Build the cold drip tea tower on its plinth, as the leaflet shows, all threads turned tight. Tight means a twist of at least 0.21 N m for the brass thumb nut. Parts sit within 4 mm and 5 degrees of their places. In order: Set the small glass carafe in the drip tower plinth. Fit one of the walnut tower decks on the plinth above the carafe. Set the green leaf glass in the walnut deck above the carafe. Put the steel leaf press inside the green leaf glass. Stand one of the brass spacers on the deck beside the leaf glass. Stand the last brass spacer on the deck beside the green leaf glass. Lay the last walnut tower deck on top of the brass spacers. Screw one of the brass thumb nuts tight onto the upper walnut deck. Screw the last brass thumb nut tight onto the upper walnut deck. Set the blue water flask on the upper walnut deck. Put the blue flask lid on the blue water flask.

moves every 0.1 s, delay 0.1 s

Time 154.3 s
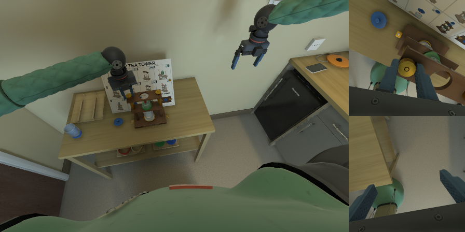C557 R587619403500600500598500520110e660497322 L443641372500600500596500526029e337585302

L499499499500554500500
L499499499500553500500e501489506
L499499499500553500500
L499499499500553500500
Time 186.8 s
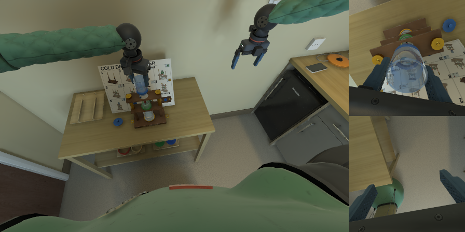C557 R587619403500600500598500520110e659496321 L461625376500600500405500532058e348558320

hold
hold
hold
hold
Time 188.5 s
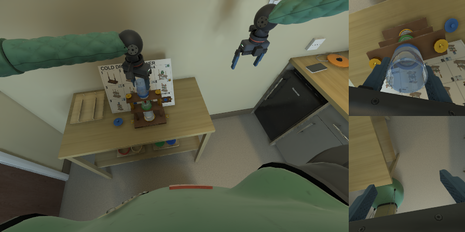C557 R587619403500600500598500520110e660497322 L461629376500600500405500532058e348560320

L499504499
L499504499
L500504499
L500503499
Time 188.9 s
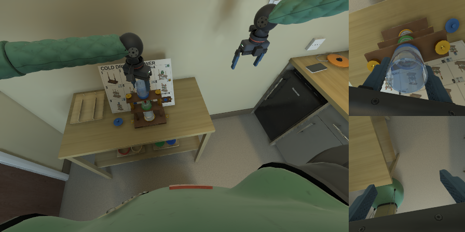C557 R587619403500600500598500520110e660497322 L461631376500600500405500532058e348562320

L499501498
hold
hold
L499499499500500500515
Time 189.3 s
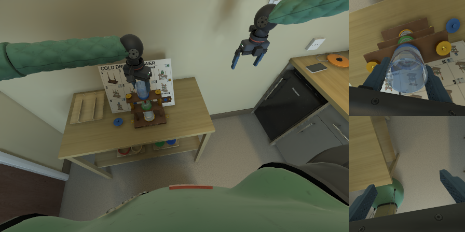C557 R587619403500600500598500520110e660497322 L461632376500600500405500532058e348562320

hold
hold
hold
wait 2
L500488498
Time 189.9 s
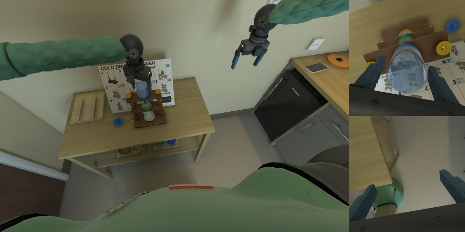C557 R587619403500600500598500520110e660497322 L461632376500600500405500532073e348562320

L499477498
L498470499e500485502
L495469498e498485500
L487475497499498500500e495489496
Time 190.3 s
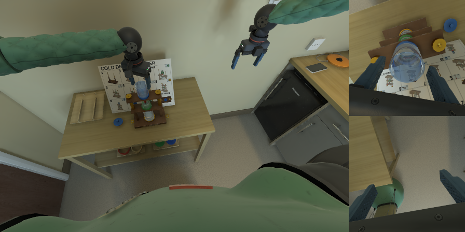C557 R587619403500600500598500520110e660497322 L461622376500600500405500532073e347556319

L478485496499496500500e488494489
L466492495500495499500
L458499493500493499500
L457508492500492500500
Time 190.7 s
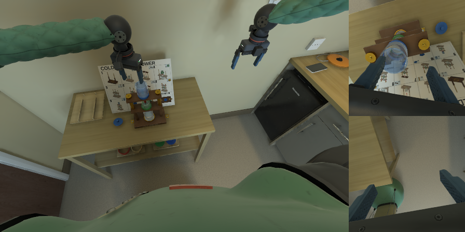C557 R587619403500600500598500520110e659497321 L449617374500600500403501526073e337554309

L461515493500492501500
L468526495500492500500e488511482
L474535496500492500463
L478542496500492500500
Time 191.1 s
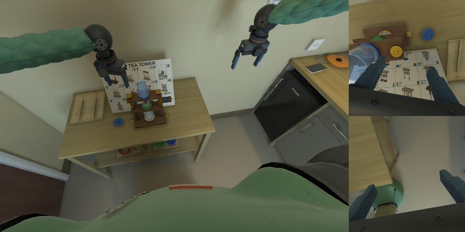C557 R588619403500600500598500520110e660497322 L433627372500600499401501513073e330559299

L480546496500492500500
L480547496501492500500
L480548495501492500500e498520492
L480547495500492500500
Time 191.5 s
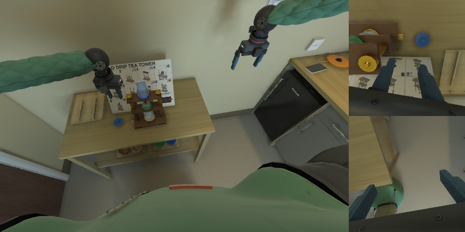C557 R587620403500600500598500520110e660497322 L425648370501600500400501501036e327568292

L480548496500492500500
L481548497501491500500
L482546497501492500500
L483545496500493500500e503519497
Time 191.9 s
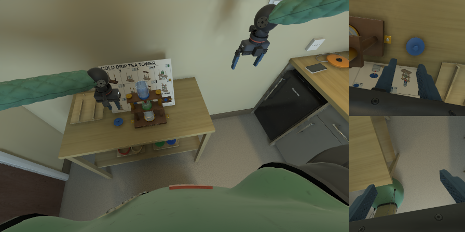C557 R588619403500600500598500520110e660497322 L416669370501600500401501488036e326577288

L486541497500494500500e505516501
L492532498501496500500
L497522499
L499511498
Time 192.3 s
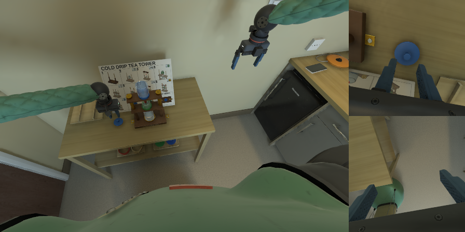C557 R588619403500600500598500520110e660497322 L412686369501600500402501481036e327583287

L499502499500500500500
hold
hold
hold
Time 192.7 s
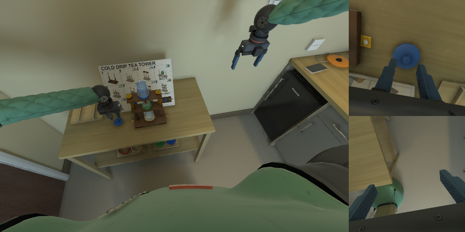C557 R588619403500600500598500520110e660497322 L412688369501600500402501481036e327583287

hold
L500499499
hold
L500499499
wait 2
L500505499
L500512500
L499516500500500501500
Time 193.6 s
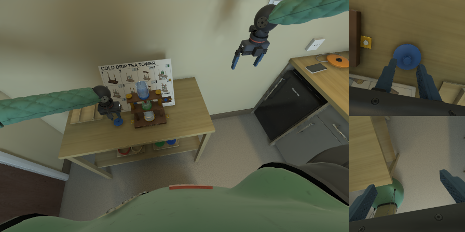C557 R588619403500600500598500520110e660497322 L412691369501600500402501481036e328585288

L499516499
L499513499
L499509499
L500504499
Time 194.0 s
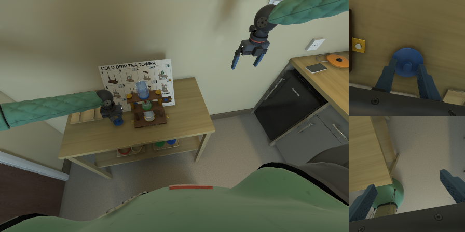C557 R588619403500600500598500520110e660497322 L412697369500600499402500481036e330588289

L500502499
hold
hold
L499498499500500500464
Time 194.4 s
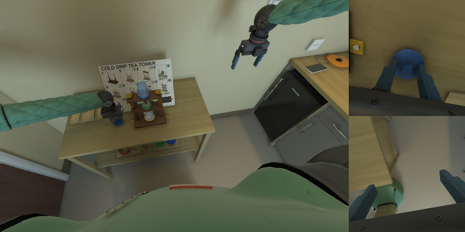C557 R588619403500600500598500520110e660497322 L412698369500600500402500481036e330588289

hold
hold
hold
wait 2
L500489499
